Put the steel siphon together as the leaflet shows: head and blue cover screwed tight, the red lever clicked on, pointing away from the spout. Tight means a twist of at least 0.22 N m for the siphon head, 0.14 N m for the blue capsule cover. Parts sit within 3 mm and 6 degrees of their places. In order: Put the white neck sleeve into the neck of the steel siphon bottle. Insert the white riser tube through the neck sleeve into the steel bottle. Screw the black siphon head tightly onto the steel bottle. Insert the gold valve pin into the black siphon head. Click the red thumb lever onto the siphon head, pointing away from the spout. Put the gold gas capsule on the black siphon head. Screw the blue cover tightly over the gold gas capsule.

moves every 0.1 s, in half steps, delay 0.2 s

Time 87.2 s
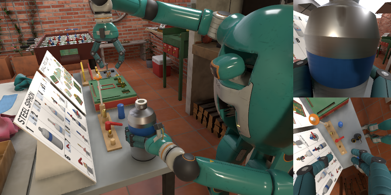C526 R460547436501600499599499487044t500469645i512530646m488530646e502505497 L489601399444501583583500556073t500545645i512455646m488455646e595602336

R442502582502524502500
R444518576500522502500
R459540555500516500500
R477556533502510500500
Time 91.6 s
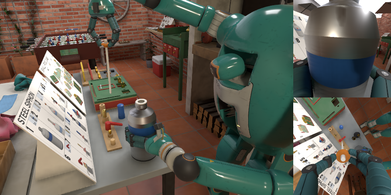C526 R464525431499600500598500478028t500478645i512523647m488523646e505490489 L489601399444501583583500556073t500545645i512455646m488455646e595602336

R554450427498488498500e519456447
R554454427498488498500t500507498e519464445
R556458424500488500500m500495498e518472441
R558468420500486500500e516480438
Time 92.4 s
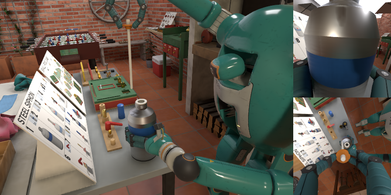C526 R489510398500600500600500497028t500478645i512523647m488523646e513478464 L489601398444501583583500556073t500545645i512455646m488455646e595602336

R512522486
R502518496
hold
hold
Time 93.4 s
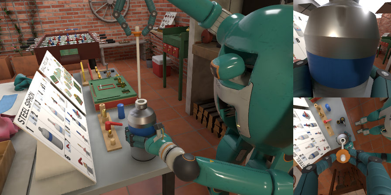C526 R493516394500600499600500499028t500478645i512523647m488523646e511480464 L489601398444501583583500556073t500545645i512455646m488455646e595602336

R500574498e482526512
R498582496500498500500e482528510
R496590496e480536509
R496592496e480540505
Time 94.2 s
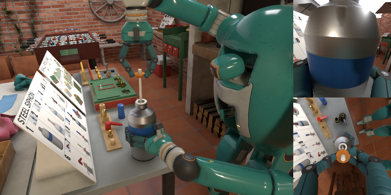C526 R492550394500600500600500499028t500478645i512523647m488523646e503495468 L489601398444501583583500556073t500545645i512455646m488455646e595602336

R500548500
R500538500
R498528500
R500520500
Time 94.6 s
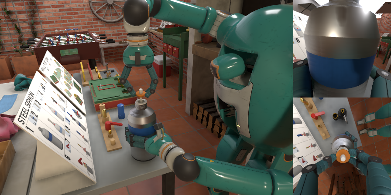C526 R492563394500600499600500499028t500478645i512523647m488523646e501501468 L489601399444501583583500556073t500545645i512455646m488455646e595602336

R500510500
hold
Rt500506498i500494498m500496499
Rt500505499i500495499m500497500
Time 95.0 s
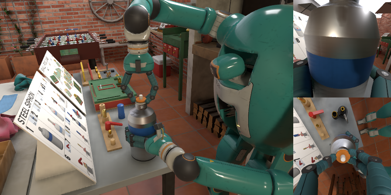C526 R492566393500600499600500499028t500478645i512523647m488523646e501503468 L489601399444501583583500556073t500545645i512455646m488455646e595602336

Rt500504499i500496499m500498500
Rt500501500i500499500m500499500
Rt500499500i500501500m500501500
Rt500498500i500502500m500502500
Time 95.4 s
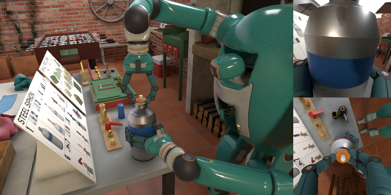C526 R492566394500600499600500499028t500477645i512523646m488523646e501503468 L489601399444501583583500556073t500545645i512455646m488455646e595602336

Rt500497500i500504500m500503500
Rt500497500i500504500m500503500
Ri500503500
Rt500497500
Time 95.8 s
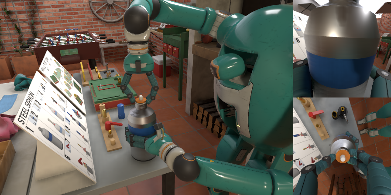C526 R492566394500600499600500499034t500474646i512526647m488525646e501503468 L489601399444501583583500556073t500545645i512455646m488455646e595602336

R500498500
R500486500m500501500
R500470500
R498444504e510466504
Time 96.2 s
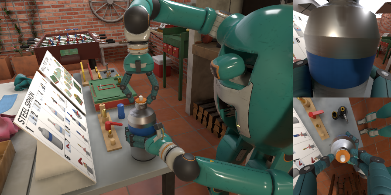C526 R492566394500600499600500499039t500471646i512528647m488527646e501502468 L489601399444501583583500556073t500545645i512455646m488455646e595602336

R500430516502502500500t500497500i500503500m500503500
R501446548502508500500
R504482578500514498500t500496500i500504500m500504500
R504520590500516498500t500496500i500504500m500504500 Lt500474498i500525496m500525496
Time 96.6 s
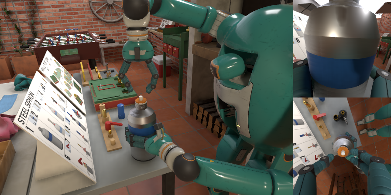C526 R492553396499600500600501498042t500470646i512529647m488529646e503495473 L489601398444501583583500556073t500545645i512455646m488455646e595602336

R504548584500518498500m500504500e500510580
R504566572502518500500t500496500i500504500m500504500
R504574564502516500500t500496500i500504500m500504500
R504578558500514500500t500496500i500505500m500504500
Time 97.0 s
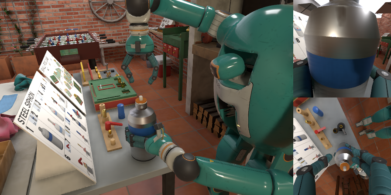C526 R493559415500600500599500485050t500466646i512533647m488533646e503497490 L489601398444501583583500556073t500546645i512455646m488455646e595602336

R501582554500514498500t500496500m500504500
R501586546500514498500t500497500i500504500m500504500
R503590538500512500500t500497500e501536526
R503582526500508500500e498532514
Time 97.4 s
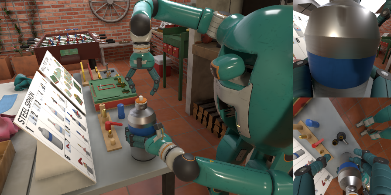C526 R494577427500600500597500474059t500461646i512538647m488537646e503506501 L489601398444501583583500556073t500546645i512455646m488455646e595602336

R500568516e496530506
R502554508
R500530502
R500514500
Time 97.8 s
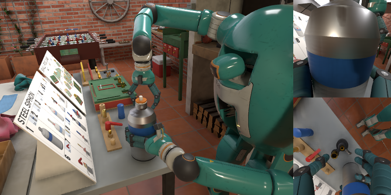C526 R494594432501600500595500469063t500459646i512540647m488539646e502513502 L489601398444501583583500556073t500546645i512455646m488455646e595602336

R500506500
hold
hold
hold
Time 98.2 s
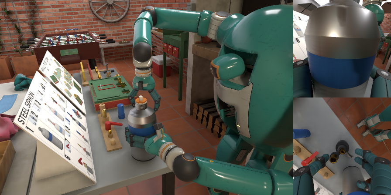C526 R494597432500600500595500469063t500459646i512540647m488539646e502514502 L489601398444501583583500556073t500546645i512455646m488455646e595602336

R500514500500502502500t500501500i500499500m500499500
R500530500500504502500m500500501
R502544500500504500500t500504500i500497500m500497500
R500550500t500503500m500498500
R500552500t500505499i500496499m500496499
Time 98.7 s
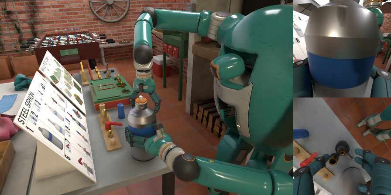C526 R494601432500600500595500467062t500460646i512539647m488539647e501517501 L489601398444501583583500556073t500546645i512455646m488455646e595602336

R500548500t500501500i500499500m500499500
R500542500
R500532500t500504500i500496500m500496500
R498516500t500511500i500489500m500489500
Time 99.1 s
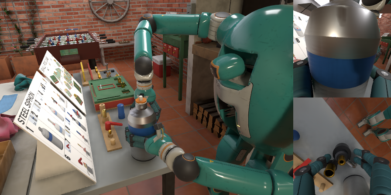C526 R494612432500600500594500467055t500463645i512536646m488536646e500524500 L489601398444501583583500556073t500546645i512455646m488455646e595602336

Rt500507499i500495500m500495500
R500500500t500515496i500489498m500489498
Rt500523492i500483495m500483495
Rt500525491i500481494m500480494
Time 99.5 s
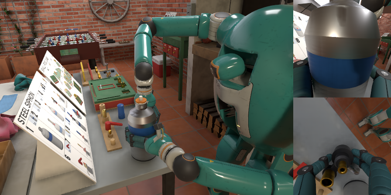C526 R494615432500600500594500467045t500469645i512531647m488532647e500525499 L489601398444501583583500556073t500546645i512455646m488455646e595602336

R500498500t500526491i500479494m500478494
R500484500e500482500
R500462498500498500500
R500434494500490500500
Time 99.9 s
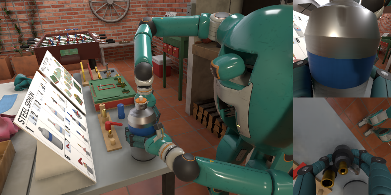C526 R494615432500600500594500467042t500471645i512530646m488530646e500523499 L489601398444501583583500556073t500546645i512455646m488455646e595602336

R498412486500480500500
R497400474500464500500
R497402464502450500500
R497402460502442500500
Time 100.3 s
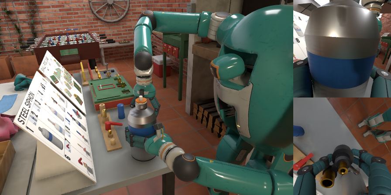C526 R494599430499600500598501478042t500471645i512529646m488530646e501514500 L489601398444501583583500556073t500546645i512455646m488455646e595602336

R497400458500440498500e503452472
R497400458500440498500
R499402458502440500500
R499404456502440500500
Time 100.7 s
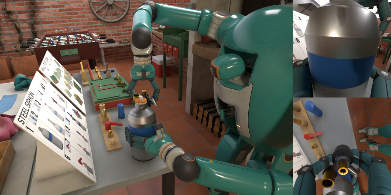C526 R493577422500600500598500521042t500471645i512529646m488530646e502504494 L489601398444501583583500556073t500546645i512455646m488455646e595602336

R497408448500438500500
R496422434500434500500e502472436
R496440422502434500500e504478422
R496470418502440500500e502496416
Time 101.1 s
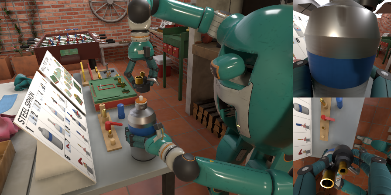C526 R493556411500600500577500563042t500471645i512529646m488530646e502497483 L489601398444501583583500556073t500546645i512455646m488455646e595602336

R496498424500452500500e500510424
R497518452500472500500e499516454
R497522480498488502500
R498516496
